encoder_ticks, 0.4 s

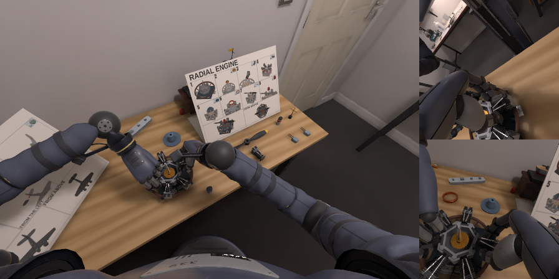R joints 25 13 -56 117 16 -79 57, 406 88 84, -14 37 -92, 96 28 -3, 19, tips 15 29 124, 23 63 125, 6 64 125, -10 43 56, -22 42 51. L joints 37 57 -52 116 100 -85 -94, 347 192 86, 11 -12 -99, 76 65 0, 29, tips 15 -25 124, 24 -68 125, 6 -69 126, -10 -41 66, -22 -39 60. Torso joints 744. Base. Head 0 54. Camera 123 1 625, 58 0 -81, 0 -100 0
2333,2197,1413,3378,2234,1148,2700,19,15,29,124,23,63,125,6,64,125,-10,43,56,-22,42,51,2471,2695,1452,3362,3182,1081,974,29,15,-25,124,24,-68,125,6,-69,126,-10,-41,66,-22,-39,60,744,0,0,2048,2048,2668

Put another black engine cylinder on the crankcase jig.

2328,2199,1413,3371,2233,1161,2698,4,17,54,115,21,50,121,5,53,120,-10,43,55,-22,42,51,2472,2695,1452,3362,3182,1081,974,29,15,-25,124,24,-69,125,6,-68,126,-10,-41,65,-21,-39,59,744,0,0,2048,2050,2668
